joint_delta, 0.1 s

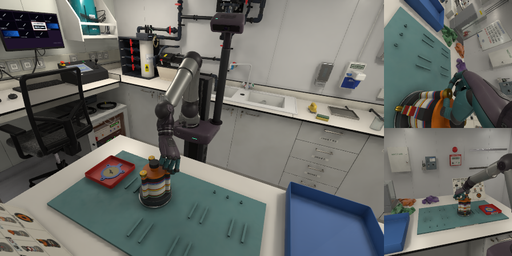R joints -24 24 -15 91 43 34 -86, 614 169 164, 30 -16 -94, 48 88 0, 10, tips 18 29 106, 19 64 107, 6 43 71, -10 40 64, -21 39 57. Torso joints 695. Base. Camera 1087 473 661, -81 -35 -47, -43 90 6

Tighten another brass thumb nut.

R437493448516451456622490t501515493i502483492m500500497r500500497l501501497 B500500500
